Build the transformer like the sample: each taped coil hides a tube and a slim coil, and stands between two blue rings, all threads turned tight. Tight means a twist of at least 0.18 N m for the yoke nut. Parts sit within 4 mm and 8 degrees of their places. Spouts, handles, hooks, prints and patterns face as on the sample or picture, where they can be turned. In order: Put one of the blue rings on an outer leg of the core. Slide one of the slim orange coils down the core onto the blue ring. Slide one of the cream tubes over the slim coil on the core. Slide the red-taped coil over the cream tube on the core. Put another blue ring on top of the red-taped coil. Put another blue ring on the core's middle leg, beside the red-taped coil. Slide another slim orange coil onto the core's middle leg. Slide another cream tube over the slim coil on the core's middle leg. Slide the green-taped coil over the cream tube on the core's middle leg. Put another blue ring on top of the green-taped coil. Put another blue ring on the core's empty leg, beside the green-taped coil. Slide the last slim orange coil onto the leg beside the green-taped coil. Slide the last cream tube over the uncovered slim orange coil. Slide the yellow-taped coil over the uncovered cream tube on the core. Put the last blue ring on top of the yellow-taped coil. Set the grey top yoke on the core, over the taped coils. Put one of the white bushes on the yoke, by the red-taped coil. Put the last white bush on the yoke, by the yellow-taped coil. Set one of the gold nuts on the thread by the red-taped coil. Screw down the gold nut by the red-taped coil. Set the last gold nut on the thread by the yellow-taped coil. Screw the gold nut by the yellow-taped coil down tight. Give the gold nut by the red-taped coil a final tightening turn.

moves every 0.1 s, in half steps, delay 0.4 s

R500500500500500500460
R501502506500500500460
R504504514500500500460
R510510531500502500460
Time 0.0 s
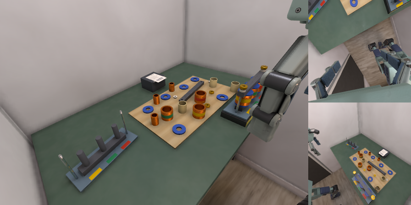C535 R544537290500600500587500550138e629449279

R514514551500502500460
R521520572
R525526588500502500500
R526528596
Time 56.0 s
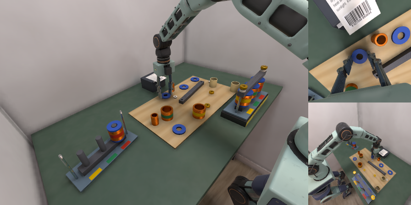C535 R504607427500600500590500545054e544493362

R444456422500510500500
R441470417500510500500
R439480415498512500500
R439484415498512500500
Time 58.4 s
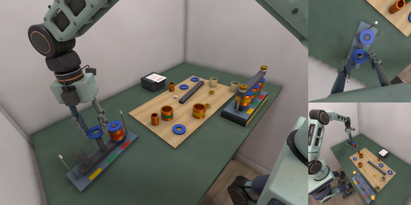C535 R440583337500600500600500504054e518480314

R500500500
hold
R500506500
R500512500
R500516500
R500518500502502500500
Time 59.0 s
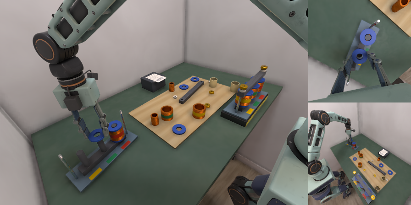C535 R440586337500600500600500504054e517481314

R500524500
R500532500500500500500
R500542500
R500548500
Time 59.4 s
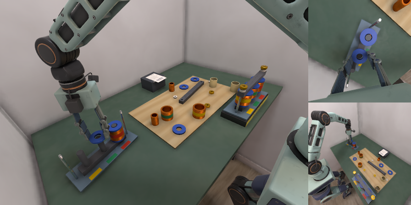C535 R440589337500600500600500504054e517482315

R500548498
R500540500
R500528500
R500516500
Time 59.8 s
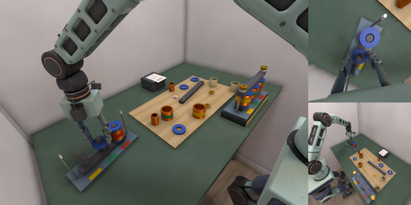C535 R440597337500600500600500503054e514485315

hold
R500502500
hold
hold
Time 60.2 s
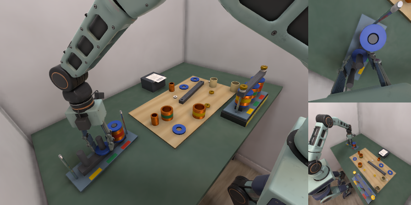C535 R440604337500600500600500503054e512489315

R500502500500500500515
hold
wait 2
R500494500
R500486500
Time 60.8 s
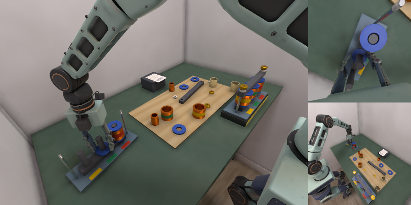C535 R440605337500600500600500503056e512489316

R500468500
R500450500
R500428500
R500412500
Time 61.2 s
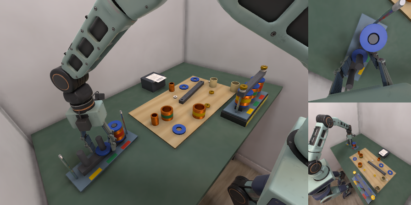C535 R440605337500600500600500503069e512489316

R509404507
R525406519500504500500
R545426535500508498480
R565454550500510498500
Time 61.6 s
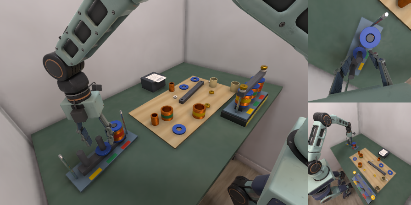C535 R440594337500600500600500503069e515484315

R578484559500510500500
R582504562500510500500
R580514563500512498500
R581518565500512498500
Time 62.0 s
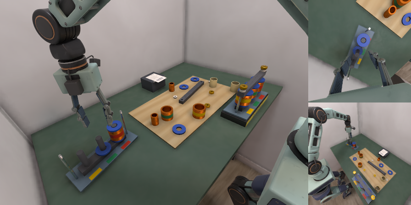C535 R445574341500600500600500501066e524475314

R582518562500512498500
R582522560500512500500
R576532557500510500500
R569546552500510498500
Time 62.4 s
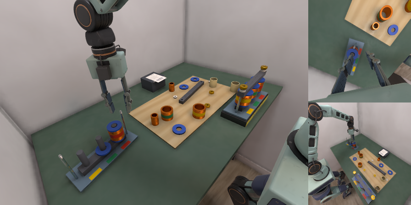C535 R463574354499600500600501492049e534467318

R551558540
R531562524500504500500
R513552510
R504536501
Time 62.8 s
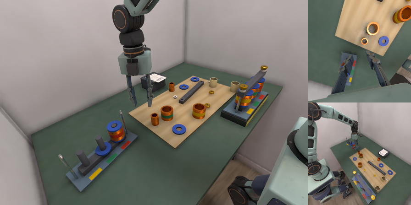C535 R481579367499600500599501484049e541464322

R500518500
hold
hold
hold
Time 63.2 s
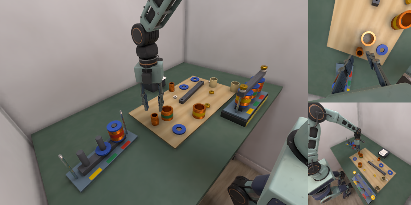C535 R489592373500600499598500480049e539467328

hold
R498508500
R498518500
R498528500
R500534500
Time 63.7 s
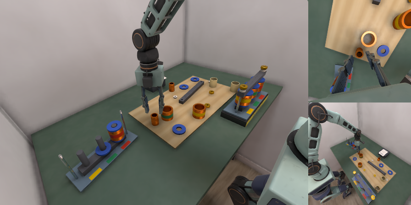C535 R489594373500600500598500480049e538468328

R502530500
R500520500
hold
R500502500
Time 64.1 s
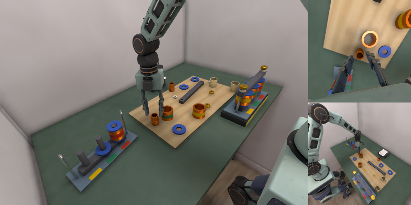C535 R488599374500600500598500480049e537470329

R500500500502500500480
hold
R500500500
hold
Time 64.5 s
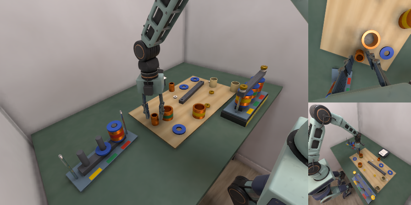C535 R489602373500600500598500480049e535472331

hold
hold
R500498500500500500494
R500490500
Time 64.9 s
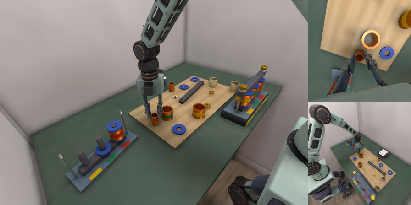C535 R489602373500600500598500480034e535472330

R500476500
R500454500
R500430500
R498408500
R494396497
R480400484498496498500
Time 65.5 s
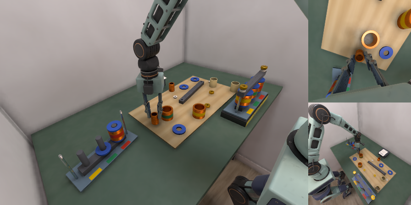C535 R489600374500600500598500480034e536470330

R462410470498492498500
R440438455500490500500
R422466441500488500500
R413492434500484500500
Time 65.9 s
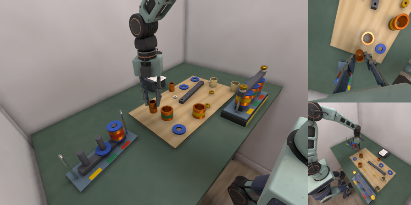C535 R488581373499600501598501480034e543463324

R411506432500484500500
R413512434500484500500
R413512432500484502500
R413514432500486502500
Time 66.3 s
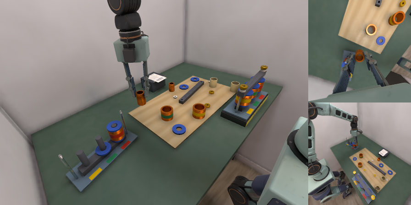C535 R476567364500600500599500487034e542462319

R416518436500486502500
R431528448500488502500
R449534462498490502500
R473530479
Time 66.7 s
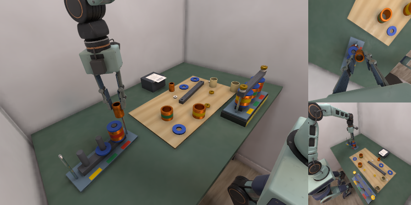C535 R457569349501600500600499500034e531468316

R493522495
R500512500
hold
hold
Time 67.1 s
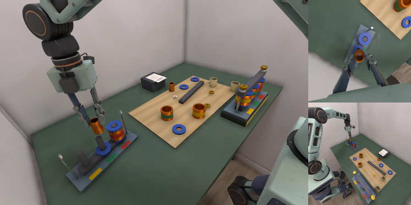C535 R441575337500600500600500509034e521477313

hold
hold
R502504500
R502508500
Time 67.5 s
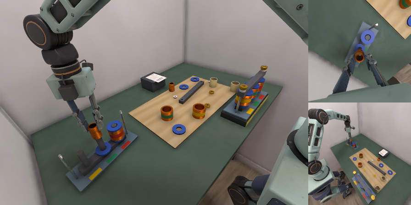C535 R440578337500600500600500509034e519479314

R500512500
R500516500
R500522500
R500528500
R500536500
R500542500
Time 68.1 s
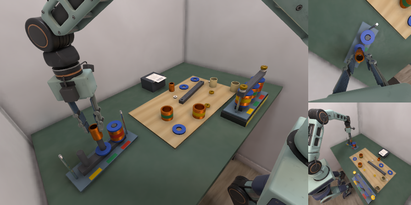C535 R440580337500600500600500509034e519479314

R500542500
R500536500
R500522500
R500512500
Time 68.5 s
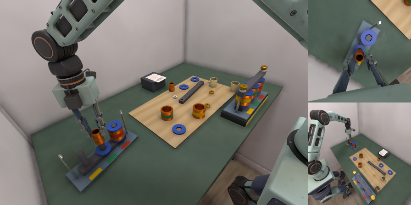C535 R440586337500600500600500509034e517481314

R500506500
hold
hold
R500502500500500500511
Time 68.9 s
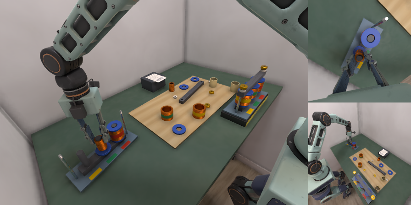C535 R440594337500600500600500509034e515484315

hold
hold
hold
R500494500
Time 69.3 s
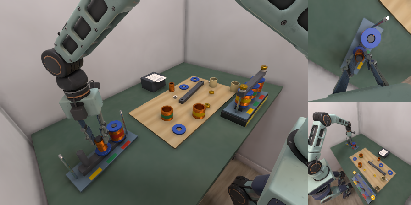C535 R440595337500600500600500509034e515485315

R500484500
R500466500
R502446500
R509428507
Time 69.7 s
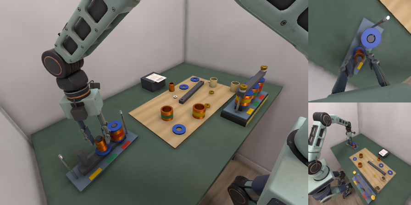C535 R440595337500600500600500509045e515485315

R522416517
R541420535
R561444551
R576474561500502498511
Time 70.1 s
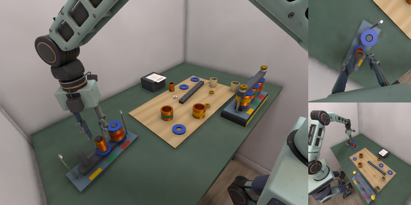C535 R440586337499600500600501509045e517482314

R581496567
R583508570
R583512568
R583512566
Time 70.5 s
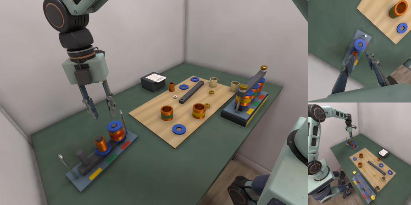C535 R451571346499600500600501509045e527472315

R583512568
R583512568500502500500
R585512568
R585510568
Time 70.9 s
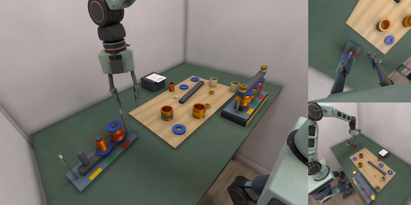C535 R469573360500600500600500509056e537466320

R583512566502502498500
R581512569
R583512568
R583512568
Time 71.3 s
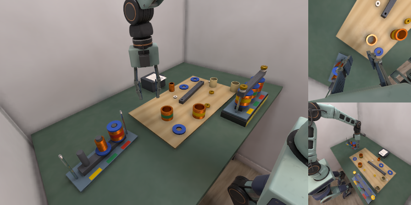C535 R488575375499600499600501508056e545463325

R581512567500502500500e528504535
R583512568
R583512568
R583512566
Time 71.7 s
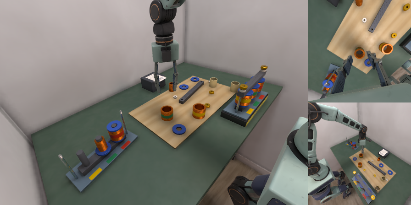C535 R507578390500600500600500507056e551462330

R583512566
R585512568502502500500
R583512568
R583512568
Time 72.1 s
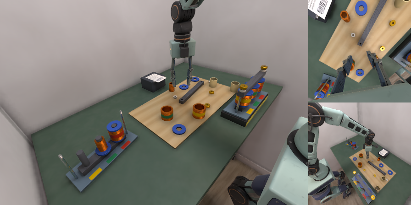C535 R525581405500600499600500506056e557464338

R583512568
R583512568500502498500
R583512566
R583514566
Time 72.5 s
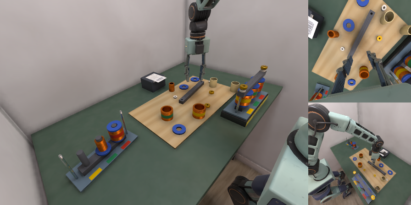C535 R543583420499600500600501505056e562467347

R583516566502502500500
R572522560
R558528547
R536530530
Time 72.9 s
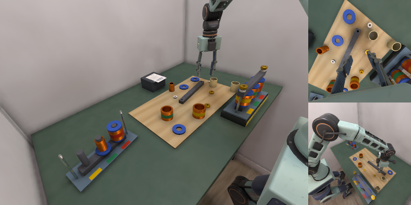C535 R562586435500600499600500505056e568474357

R516526514
R502518504
hold
R500502498
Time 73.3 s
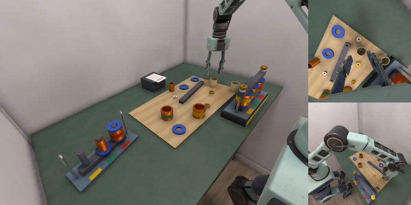C535 R577591447500600499600500504056e575484367

hold
hold
R500508500
R500516498
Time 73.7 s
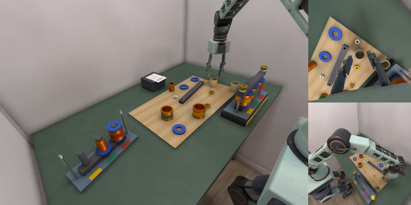C535 R578594448500600500600500504056e576486369

R500528498
R500534498
R500530500
R500518500
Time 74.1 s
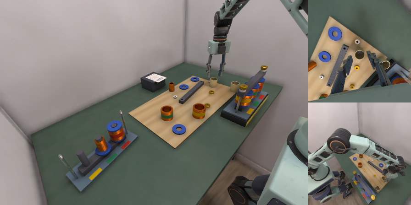C535 R578596448500600500600500504056e576486369

R500508500
hold
hold
R500500500500500500481
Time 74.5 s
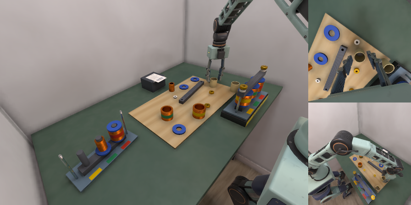C535 R577602448500600500600500504056e576489371

hold
hold
hold
hold
hold
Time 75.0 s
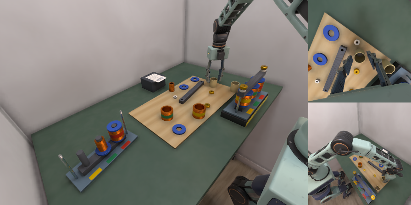C535 R577603448500600500600500504056e576490371

R500498500
R500490500
R500476500
R500456498
R493438495
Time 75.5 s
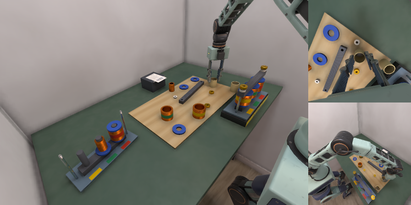C535 R577603448500600500600500504041e576490371

R478422483
R462418468
R442432453
R428456442
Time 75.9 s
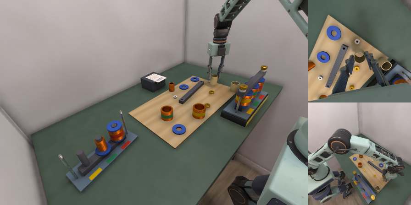C535 R577595447500600500600500504041e576487370

R421476435
R417486434
R415490434
R415490432
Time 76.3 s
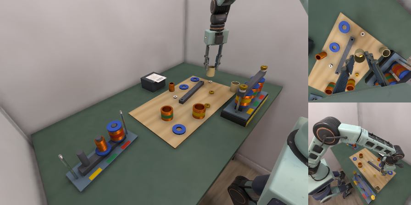C535 R567580439500600501600500504041e573476360

R417490432
R417492432
R415492432
R417490432
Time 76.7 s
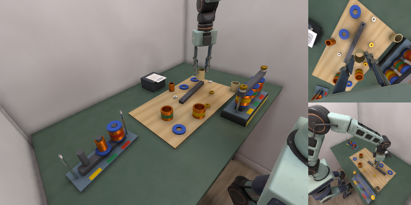C535 R549576424501600500600499504041e566468349

R417490434
R417490434
R415490432
R415492430
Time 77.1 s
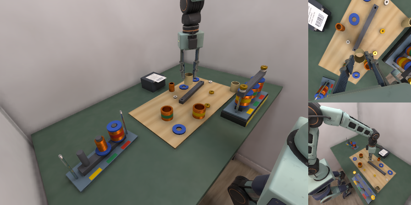C535 R530574409501600500600499504041e560463339

R415492430
R417490434
R417490434
R417492432
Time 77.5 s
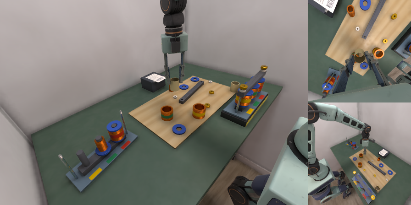C535 R512572394500600500600500504041e556461332

R415492430
R415490434
R415490434
R417492432
